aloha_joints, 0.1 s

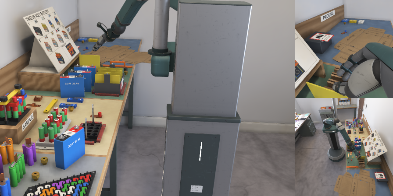R joints -41 65 72 -10 57, 620 538 961, 0 67 -75, 100 -1 -1, 13, tips 15 33 124, 21 61 125, 4 61 125. Torso joints 746. Base. Camera -1278 189 1431, 93 2 -37, 3 -100 4
[-0.718, 1.129, 1.257, -0.168, 0.989, 0.13, 0.015, 0.033, 0.124, 0.021, 0.061, 0.125, 0.004, 0.061, 0.125, 0.746, 0.000, 0.000, 0.000]

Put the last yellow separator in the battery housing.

[-0.718, 1.130, 1.257, -0.168, 0.989, 0.14, 0.015, 0.033, 0.124, 0.020, 0.062, 0.126, 0.004, 0.061, 0.125, 0.746, 0.000, 0.000, 0.000]
